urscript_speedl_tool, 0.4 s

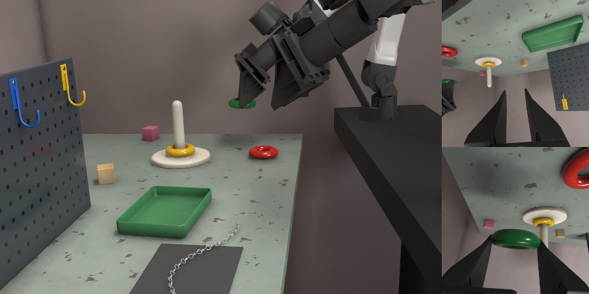R 43 252 1274, -76 65 1, -1 0 -100, 69. L 94 175 860, -70 53 48, -57 0 -82, 29. Camera 1168, -1 28 96, 100 5 0

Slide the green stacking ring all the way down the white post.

speedl(in_tool([-0.186, 0.117, 0.022, -0.20, -0.10, -0.18]), a=5) # right
rq_move(55) # right
speedl(in_tool([0.000, 0.000, 0.000, 0.00, 0.00, 0.00]), a=5) # left
rq_move(158) # left
